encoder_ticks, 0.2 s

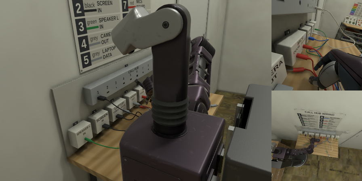R joints -15 116 -22 108 -132 54 -21, 406 -551 930, 48 -9 -88, -18 -98 0, 9, tips 12 24 104, 13 55 106, 5 37 62, -8 34 55, -18 33 50. Torso joints 621. Base. Camera -82 302 1422, 51 -76 -40, -84 -54 -5
1878,3373,1798,3282,551,2668,1814,9,12,24,104,13,55,106,5,37,62,-8,34,55,-18,33,50,621,0,0,2048

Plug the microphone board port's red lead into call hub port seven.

1795,3339,1884,3247,548,2689,1812,9,12,24,104,13,54,106,5,37,61,-8,34,55,-18,33,50,621,0,0,2048
